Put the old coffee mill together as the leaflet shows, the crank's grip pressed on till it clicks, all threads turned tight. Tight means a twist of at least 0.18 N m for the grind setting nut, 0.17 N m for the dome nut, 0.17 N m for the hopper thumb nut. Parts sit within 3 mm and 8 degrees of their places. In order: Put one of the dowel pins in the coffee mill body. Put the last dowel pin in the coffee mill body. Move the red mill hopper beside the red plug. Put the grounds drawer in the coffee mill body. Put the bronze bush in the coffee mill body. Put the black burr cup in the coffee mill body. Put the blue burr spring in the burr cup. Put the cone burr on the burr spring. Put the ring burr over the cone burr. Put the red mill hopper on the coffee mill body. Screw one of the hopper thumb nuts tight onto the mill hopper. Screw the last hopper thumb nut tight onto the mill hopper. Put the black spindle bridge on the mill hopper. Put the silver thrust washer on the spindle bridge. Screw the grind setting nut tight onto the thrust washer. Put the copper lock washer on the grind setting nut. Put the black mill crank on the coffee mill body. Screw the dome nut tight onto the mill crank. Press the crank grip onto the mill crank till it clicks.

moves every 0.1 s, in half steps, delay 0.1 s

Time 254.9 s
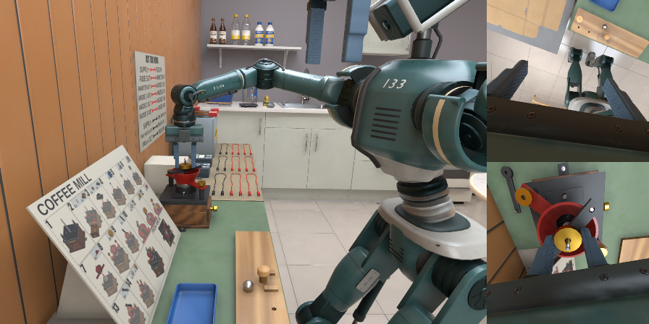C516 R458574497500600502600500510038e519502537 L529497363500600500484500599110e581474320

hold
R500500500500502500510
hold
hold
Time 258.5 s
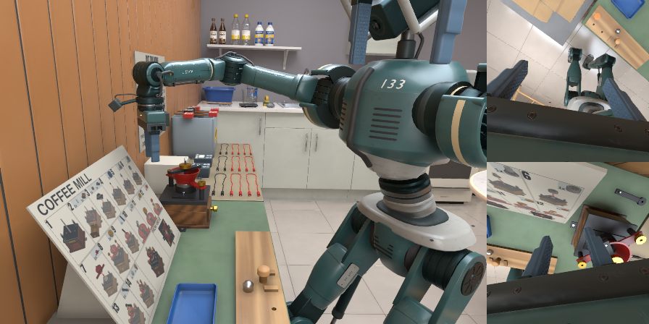C516 R441559462500600502449498586047e490499519 L546497353500600500458500591110e608475326

R500498500
hold
hold
hold
hold
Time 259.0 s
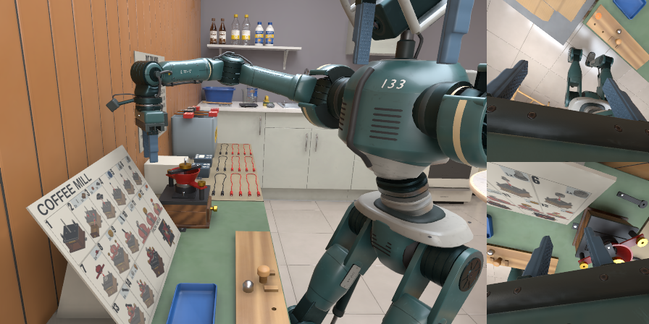C516 R441559462500600502449498586047e490499519 L546497353500600500458500591110e609475326

R503492497
R508488488
R525498466500496500500
R540518446500494500500
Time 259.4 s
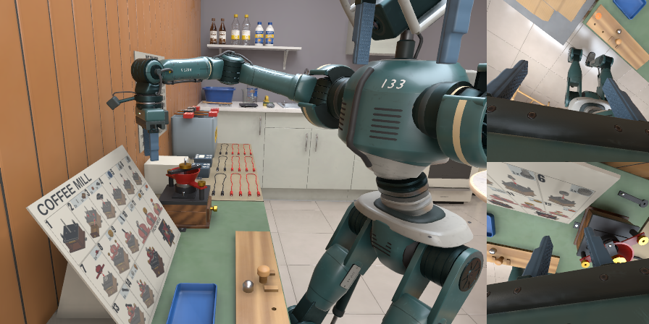C516 R445558456499600502447498585047e490498518 L546496353500600500458500591110e609475326

R550532434500494500500
R554538428500494500497
R557540424500492500500
R557540422500492500500
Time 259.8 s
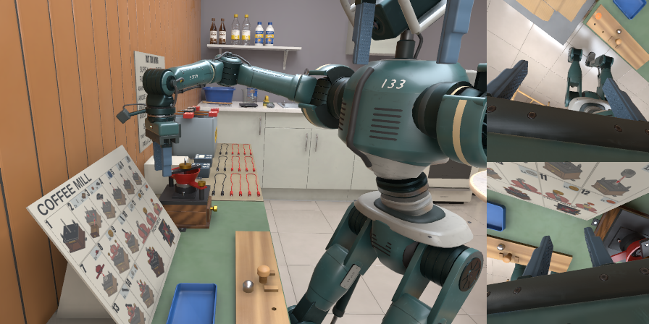C516 R456566443499600502443498582044e487500510 L546497353500600500458500591110e609475326

R557542424499492498500e490504446
R557542424497492499500e491506443
R557540424498492501500
R558540422500492500500
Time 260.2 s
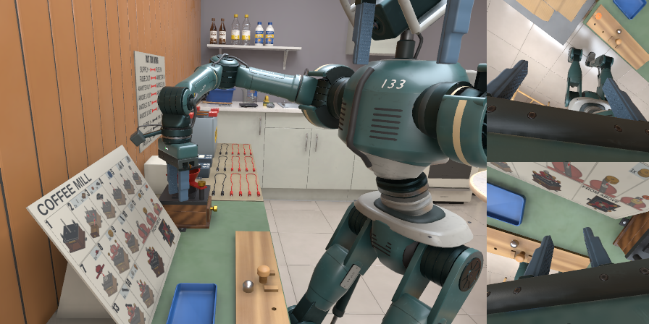C516 R469575426499600501439499579044e486502497 L546496353500600500458500591110e609474326

R557540422500492500500
R555540425498494501500
R557540424497494499500
R557540424500492500500
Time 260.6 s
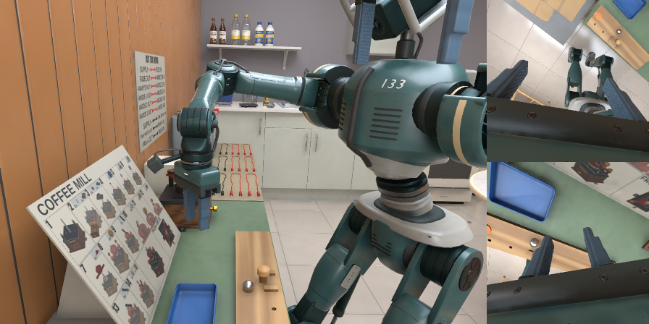C516 R483585407500600501434499575044e486507481 L546496353500600500458500591110e609474326

R555540425500492500500
R555540425498492501497
R557540424498492501500
R557542424500492500500
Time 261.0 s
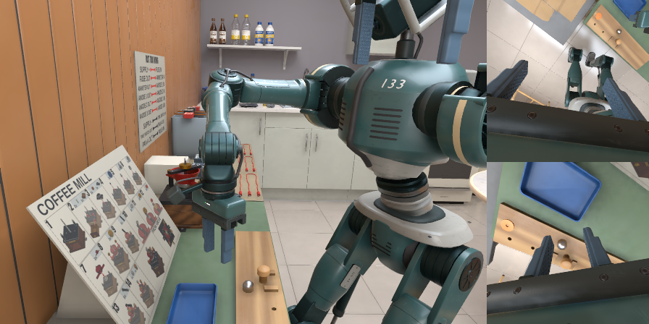C516 R494593393499600501430499571041e491513464 L546496353500600500458500591110e609474326

R555540425500494500500
R557540424498494501500
R553540428498492501500
R547538437
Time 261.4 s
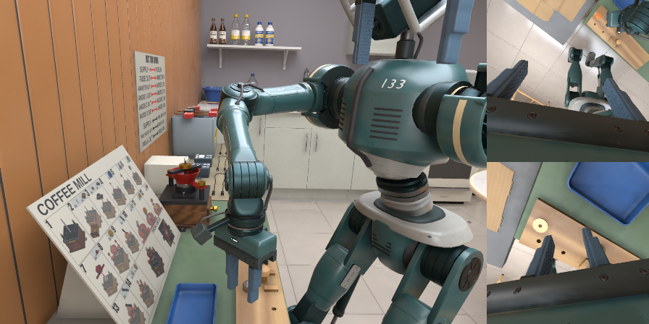C516 R508602375500600501426499567041e501522448 L546496353500600500458500591110e609474326

R534534456498496501500
R518526475
R504514490
R501504497
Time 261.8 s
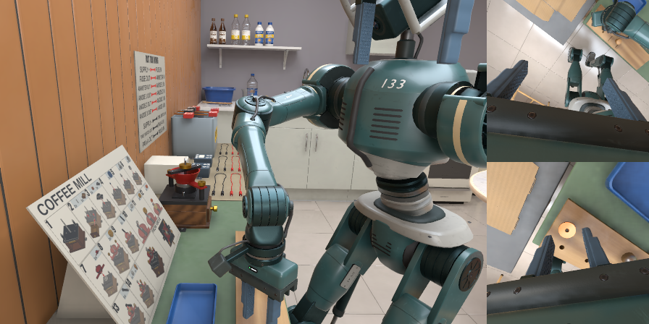C516 R512607370499600500425500566041e507526441 L546496353500600500458500591110e609474326

hold
hold
R500516500500498500500
R501532502501498497500
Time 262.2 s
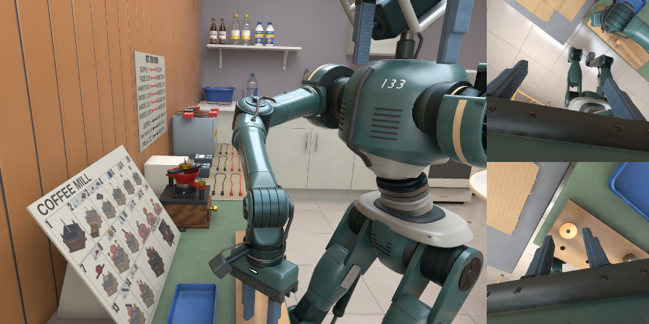C516 R512609370500600500424500565041e507527441 L546496353500600500458500591110e609474326

R501532502
R500520500
R502510499
hold
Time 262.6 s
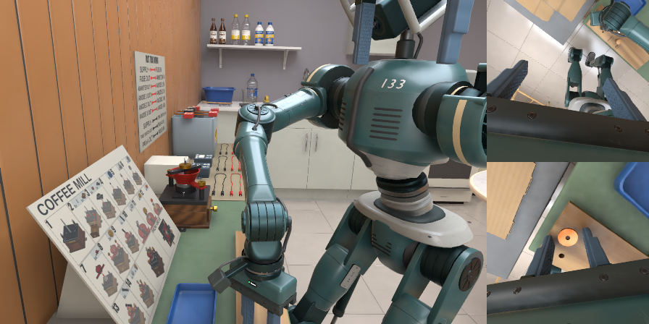C516 R512613370500600500424500565041e508530440 L546496353500600500458500591110e609474326

hold
R500502500500500500460
R500502500500500500460
R500502500500500500460
hold
